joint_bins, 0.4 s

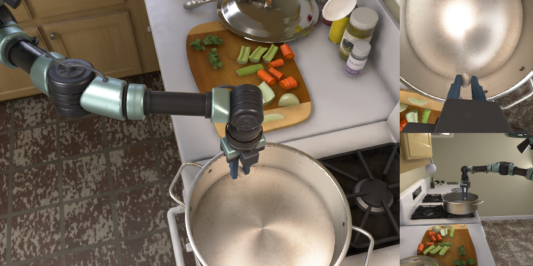R joints 15 97 -103 47 -75 86 -114, 627 79 157, -1 1 -100, -58 -81 0, 18. Torso joints 687. Camera 804 -307 971, -32 44 -84, 85 53 -4

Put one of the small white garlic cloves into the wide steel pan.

120 100 120 99 119 108 109 49 128
